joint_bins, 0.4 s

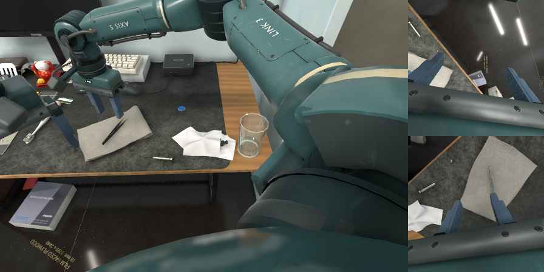R joints 100 30 -113 68 -75 77 -79, 578 -214 131, 1 0 -100, 91 41 0, 50. L joints 97 10 -82 92 -83 99 -98, 416 -25 241, 0 0 -100, 0 100 0, 110. Torso joints 338. Camera 84 -58 516, 47 -50 -73, -73 -68 0

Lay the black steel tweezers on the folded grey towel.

129 129 128 131 127 127 130 115 128 128 128 128 128 128 128 255 128
